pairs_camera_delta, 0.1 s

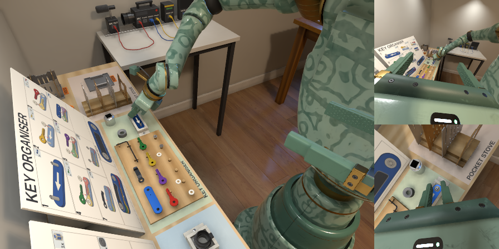R -184 -45 834, -60 45 66, 27 -66 70, 21. L 176 1 326, -67 -46 58, 74 -36 57, 110. Base. Camera 577, 1 -73 -69

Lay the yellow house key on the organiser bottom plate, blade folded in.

R: position x=+1 y=-1 z=-1 rotation rx=+0.0 ry=-0.1 rz=+0.0 grip=+7 | L: position x=+0 y=+0 z=+0
